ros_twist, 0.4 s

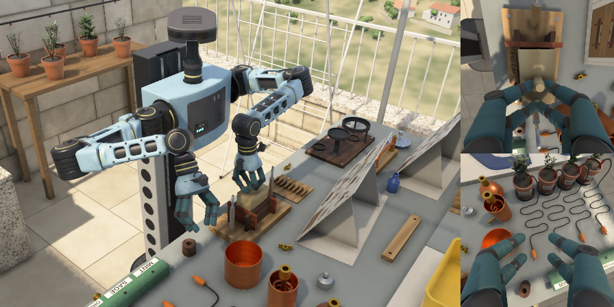R 437 -392 239, 51 -21 -83, -31 -95 5, 33, tips 19 -25 131, 19 24 131, -19 25 131, -19 -25 131. L 367 -84 150, 10 1 -99, 99 -1 10, 8, tips 18 14 130, 19 -10 128, -19 -5 127, -19 5 127. Base. Camera 1037 -1055 1008, -52 67 -53, 78 62 3

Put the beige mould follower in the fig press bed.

right_twist: {linear: {x: 0.000, y: 0.000, z: 0.000}, angular: {x: 0.00, y: 0.00, z: 0.00}}
right_gripper: {position: 0.033}
right_thumb: {thumb_x: 0.000, thumb_y: 0.000, thumb_z: 0.000}
right_index: {index_x: 0.000, index_y: 0.000, index_z: 0.000}
right_middle: {middle_x: 0.000, middle_y: 0.000, middle_z: 0.000}
right_ring: {ring_x: 0.000, ring_y: 0.000, ring_z: 0.000}
left_twist: {linear: {x: -0.001, y: -0.001, z: -0.015}, angular: {x: 0.00, y: 0.00, z: 0.00}}
left_gripper: {position: 0.000}
left_thumb: {thumb_x: 0.000, thumb_y: 0.000, thumb_z: 0.000}
left_index: {index_x: 0.000, index_y: 0.000, index_z: 0.000}
left_middle: {middle_x: 0.000, middle_y: 0.000, middle_z: 0.000}
left_ring: {ring_x: 0.000, ring_y: 0.000, ring_z: 0.000}
cmd_vel: {linear: {x: 0.000, y: 0.000}, angular: {z: 0.000}}
